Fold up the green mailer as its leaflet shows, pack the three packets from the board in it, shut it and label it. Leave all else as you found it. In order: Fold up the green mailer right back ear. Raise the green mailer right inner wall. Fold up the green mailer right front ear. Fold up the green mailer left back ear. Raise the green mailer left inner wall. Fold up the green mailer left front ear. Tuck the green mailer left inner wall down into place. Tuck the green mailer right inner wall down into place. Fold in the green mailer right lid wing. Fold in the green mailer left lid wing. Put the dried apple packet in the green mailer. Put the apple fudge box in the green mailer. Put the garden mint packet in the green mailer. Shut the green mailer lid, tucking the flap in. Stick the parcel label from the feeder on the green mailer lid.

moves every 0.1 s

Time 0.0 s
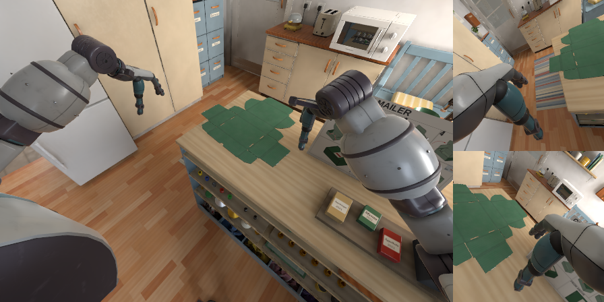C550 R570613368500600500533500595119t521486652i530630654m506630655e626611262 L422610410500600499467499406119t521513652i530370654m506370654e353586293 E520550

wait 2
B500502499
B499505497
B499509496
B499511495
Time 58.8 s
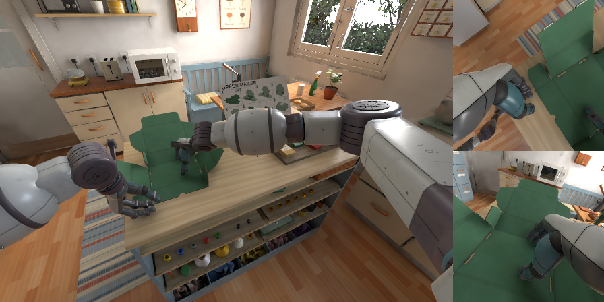C538 R451631395469595494464494593074t521511653i530605655m506605655e588556347 L438626342559573535571433522015t521460653i530424654m506424655e351571245 E481538

L455492517494495527500e508475528
L454496517494495523500
L461506515496497515500
L472517513
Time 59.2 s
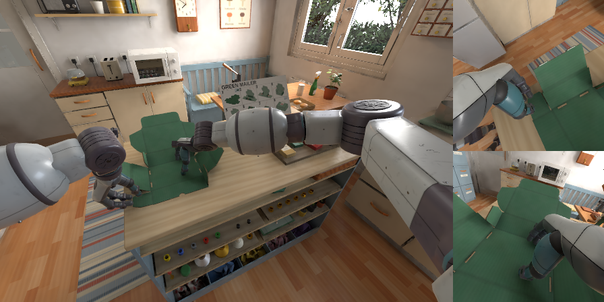C538 R451631395469595492462495592074t521511653i530605655m506606654e588556347 L419625347533589531586458530015t522460653i530424654m506424655e353564252 E481538

L485521509
L496519505
Rt489498499 L501512503
L501506502
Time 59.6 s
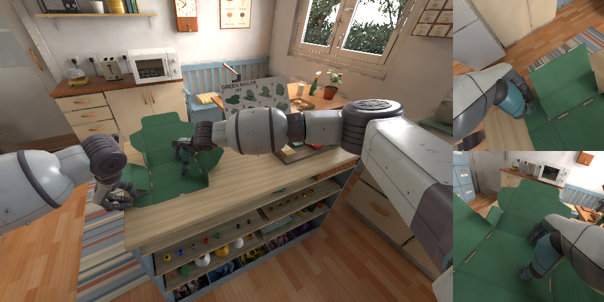C538 R451631395469595492462495592074t521511653i530605655m506606654e588556347 L415631349531590531586460530014t521460653i530424654m506426654e353566252 E481538

Rm499498501 Lm500498501
Rt489497499
Rm499497501 L501503503m500497501
L503504505
L507504507m500496502
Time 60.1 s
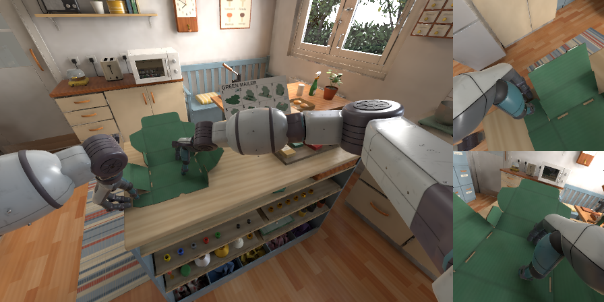C538 R451631395469595493462495592073t521511653i530605655m506606654e588556347 L415631349531590531586460530014t521460653i530424654m506426653e354566253 E481538

L510504508
L512504508m499496502
Rm500497501 L510505507m499497502
Rt490496500 Le502500504
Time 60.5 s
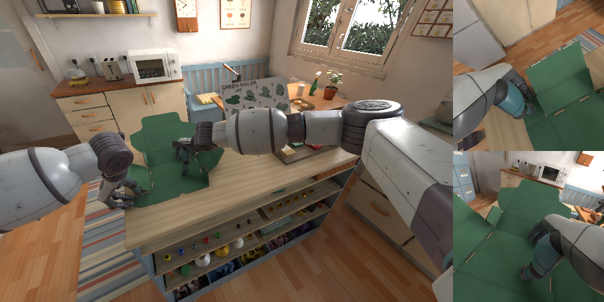C538 R451631395469595493462495592073t520511653i530605655m505606655e588556347 L418630351530590530587461531017t521460653i530424654m506421655e356567256 E481538

L504504505m500501501
L504500504m500502501
Rt492496499 L505495505m501503500
R503519500 L505490505m501505499
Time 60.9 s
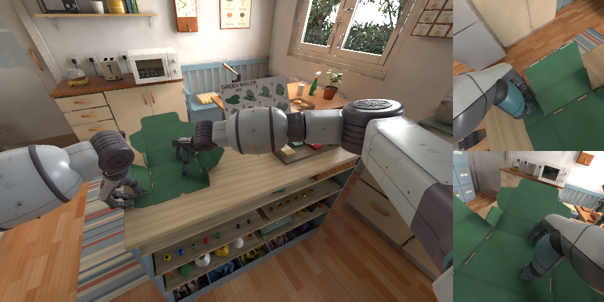C538 R451631395469595492462495592073t520511654i530605655m506605655e588555347 L419629351530590530587461531018t522460653i530424654m505418657e356565256 E481538

Rt493497499 L507486506501500499500m501508498
Rt493497499 L509486506m500510497
Rm499499500 L508491506m500512496
Rt495497500 Lm501512496
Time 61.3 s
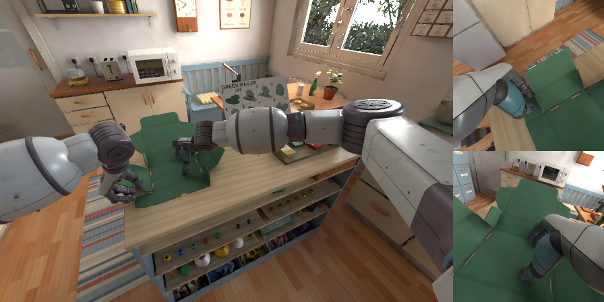C538 R451631395469595493462495592074t519510653i530605655m506604655e588556347 L421623352531590531587460530015t521460653i530424654m506425655e356564258 E481538

Lm500500499
Rt495497500 Lm500497501
R503517499 L497502500m500496501
R505509494501500500500t496497500e506502498 L489502494500499500500
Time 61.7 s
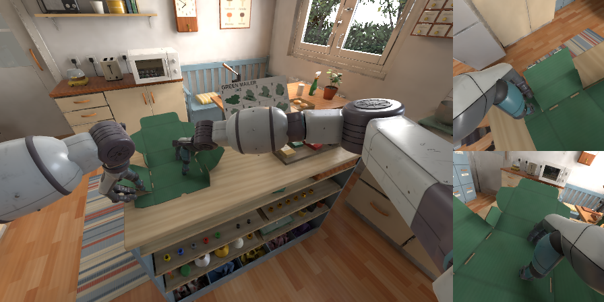C538 R451631395470595492461495592074t519511653i530605655m506605654e588555347 L421623352531590531586460530015t521460653i530424654m506425655e356564258 E481538

R508501487e511498497 L481505488500498500500
R513499475501499500500t497496499m499499500e520499494 L485513490500498500500
R516499465t499497499e526503491 L494520495
R519499461t501499500e526503490 L502519500
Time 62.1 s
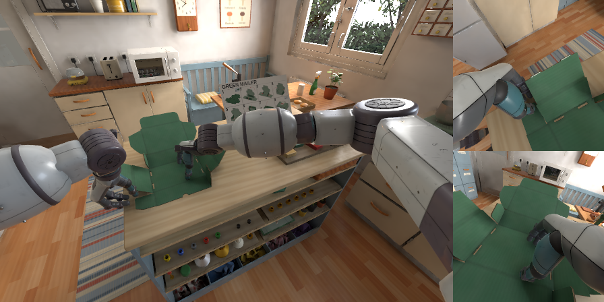C538 R456630385470595492460495592076t516508653i530605655m505604655e595554344 L416628348530590532586460532015t521460653i530424654m506424655e354565251 E481538

R518501463500499501500t504502501m501501500e523501491 L502514501
R513507473e516504493 L501509501
R507512485t503502500
R502516494499499499500t502501500
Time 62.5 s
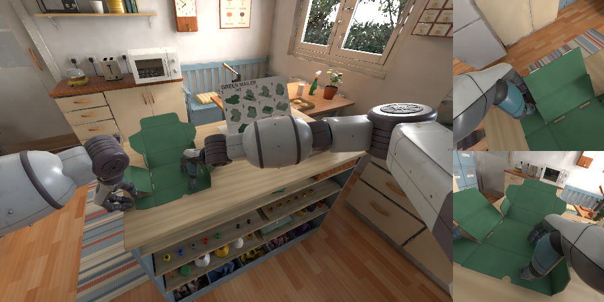C538 R461631375469595493460494591072t520512654i530605655m506605655e602556342 L416631348530590532586460532014t521460653i530424654m506426654e354567252 E481538

R501521497 Lm499497501
R500521499t501497500
Rt501496500 Lm499496502
Rt500494500
Rm499499501 Lm500495502
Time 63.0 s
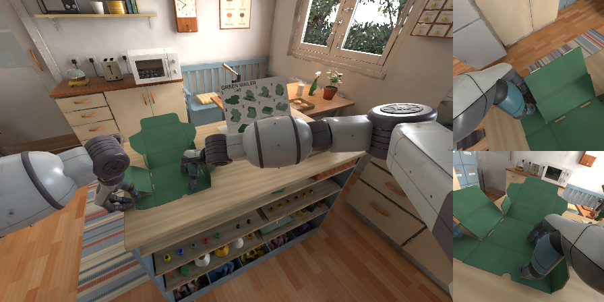C538 R462632375470595491459495591071t522514653i530605655m507606654e602556342 L416632349530590532586460532014t521460653i530424654m506427653e353567253 E481538

Rt499493501m498499501 L501503501m500495503
L507503500500499499500m500494503
Rt499492501 L514504499
L517504501m500494502
